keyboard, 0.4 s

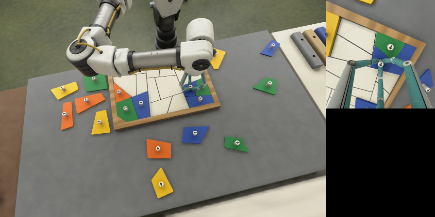R 96 670 377, 1 100 -1, 7 -1 -100, 10, tips 0 -11 199, 10 6 199, -10 5 199. Base. Camera 700, -3 92 38, 100 4 0

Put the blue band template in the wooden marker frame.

> d1 f1 z6 thumb 0 -8 1 index 10 6 3 middle -10 6 2
